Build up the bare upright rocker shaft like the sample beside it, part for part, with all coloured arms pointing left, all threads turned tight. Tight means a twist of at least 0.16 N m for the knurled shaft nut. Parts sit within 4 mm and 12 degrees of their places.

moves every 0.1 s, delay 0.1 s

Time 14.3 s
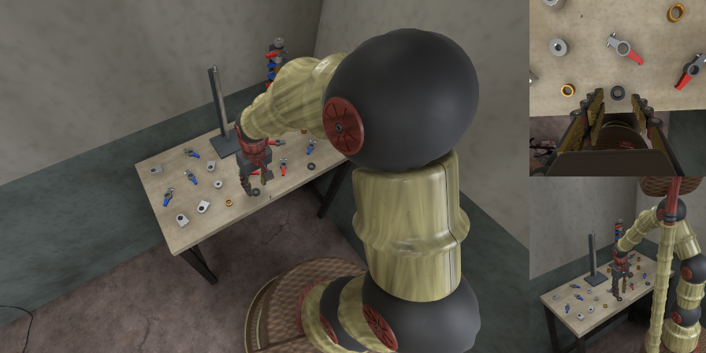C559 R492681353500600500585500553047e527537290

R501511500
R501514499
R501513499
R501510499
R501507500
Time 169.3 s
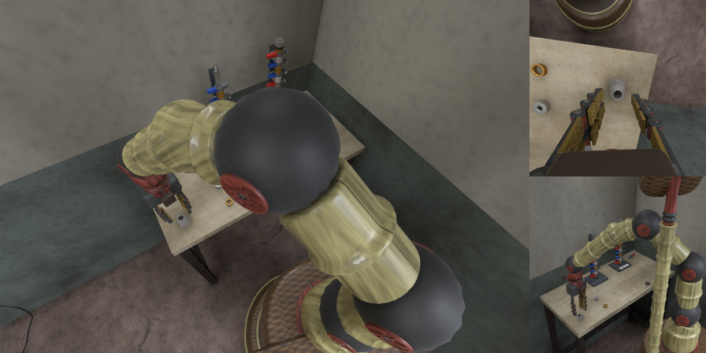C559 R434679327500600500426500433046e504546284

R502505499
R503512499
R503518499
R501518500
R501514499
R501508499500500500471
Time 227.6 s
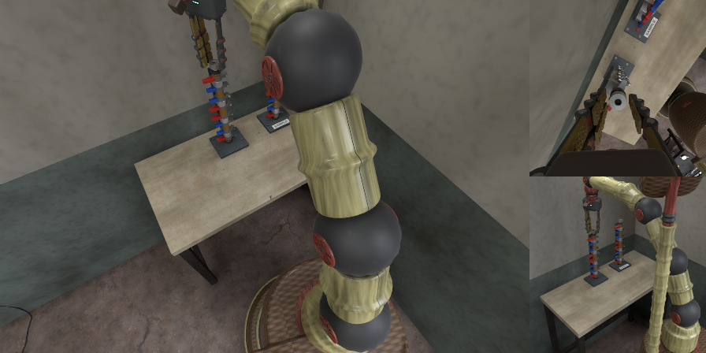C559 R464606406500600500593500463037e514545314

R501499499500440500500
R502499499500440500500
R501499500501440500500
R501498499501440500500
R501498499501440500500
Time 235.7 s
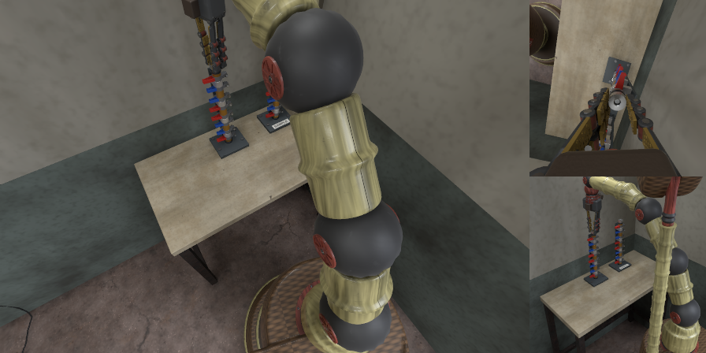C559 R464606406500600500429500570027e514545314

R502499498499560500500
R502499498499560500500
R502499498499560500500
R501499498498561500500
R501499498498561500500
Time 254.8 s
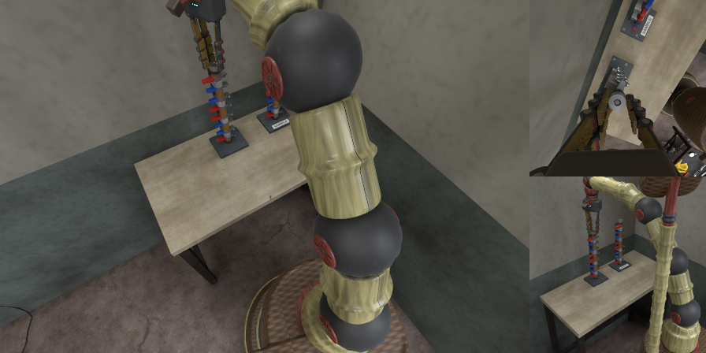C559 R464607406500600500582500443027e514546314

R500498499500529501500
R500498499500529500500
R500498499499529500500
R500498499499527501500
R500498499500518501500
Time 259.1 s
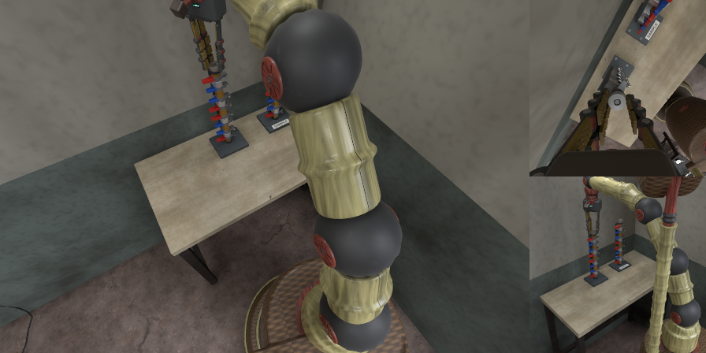C559 R464607406501600500590500456028e514546314

hold
hold
R501498500500509501500
R501498500500517501500
R501498500500522501500
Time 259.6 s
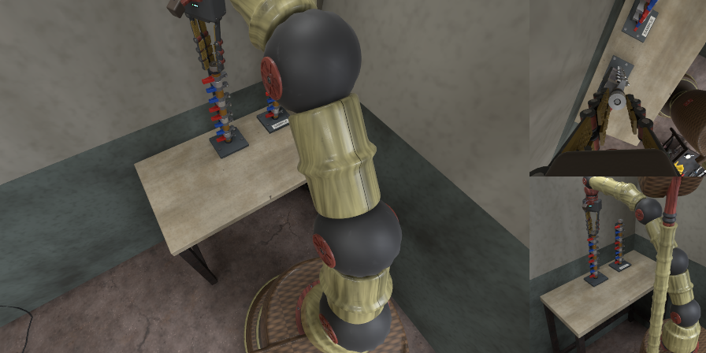C559 R464607406500600500585500448027e513546315

R501498500500521500500
R501498500500514500500
hold
hold
R502498500501501500520
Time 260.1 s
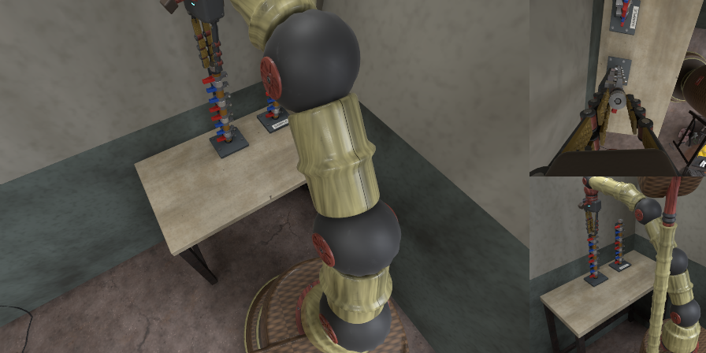C559 R464607406500600499569499428027e514546315

hold
hold
hold
hold
hold
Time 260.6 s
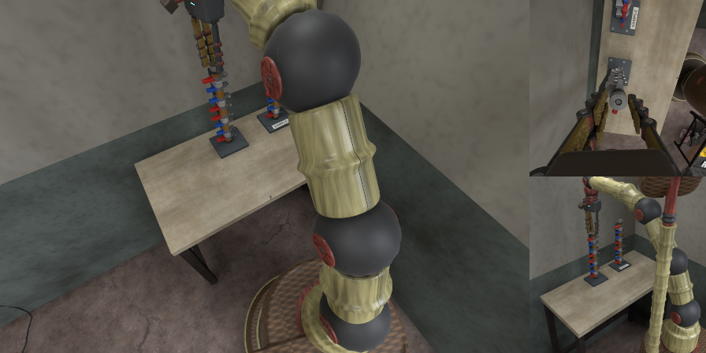C559 R464607406500600500568500427038e514546314

hold
hold
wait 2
R502497499500499501540
R502492499500495501540
R502485498500490500540
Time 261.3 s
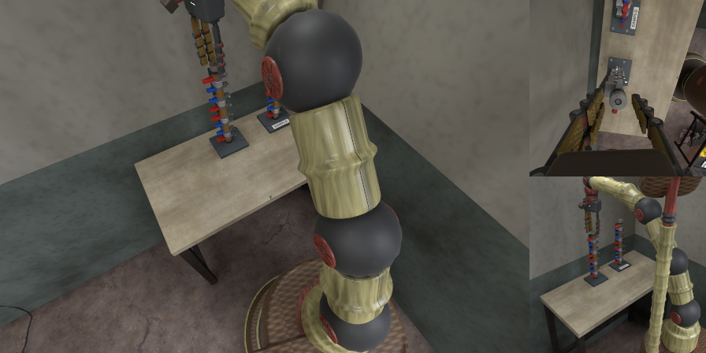C559 R464607406500600500569500428047e514546314

R504479494500480500540
R508477487500470500540
R514477478501464500540
R520481468501461500540
R524486461500461500540
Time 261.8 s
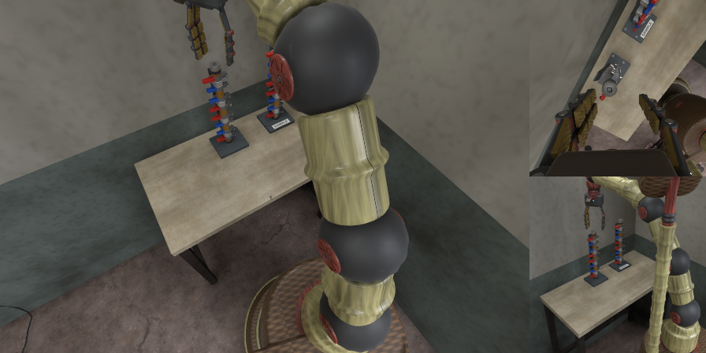C559 R468598400500600500594500465076e516542310

R526490459500461500540
R524494461500461500540
R522496465500461500534
R517498473499463500500
R512498482499469499500
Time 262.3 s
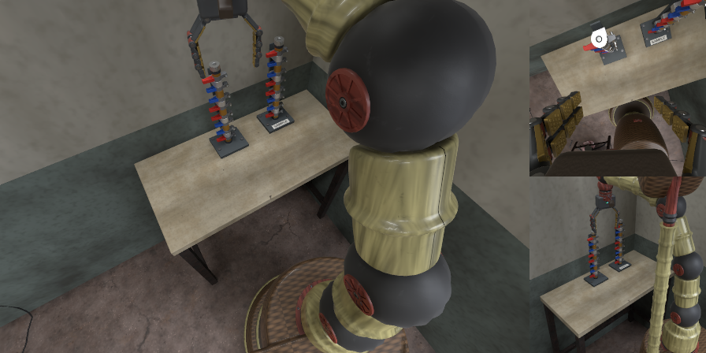C559 R479595382499600501595500532120e527532291

R506499491500481499500
hold
R501499499500499500500
hold
hold
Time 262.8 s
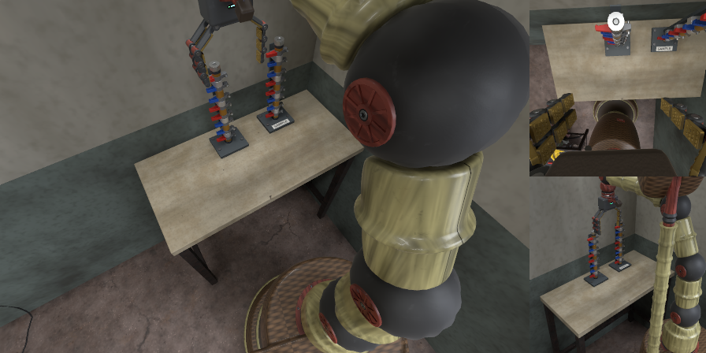C559 R481595379500600500585500553132e529531286

hold
hold
hold
hold
hold
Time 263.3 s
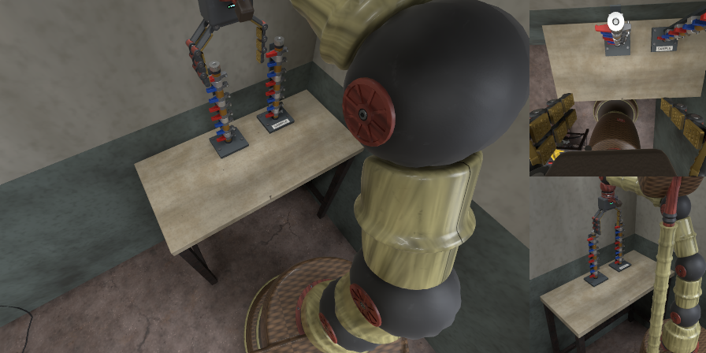C559 R481595379500600500585500553132e529531286

hold
hold
hold
hold
hold
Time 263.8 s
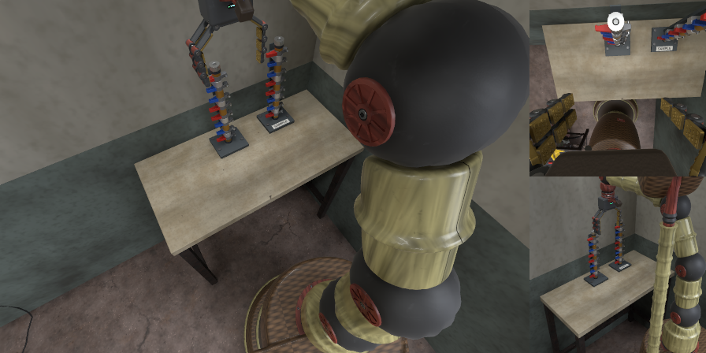C559 R481595379500600500585500553132e529531286

done
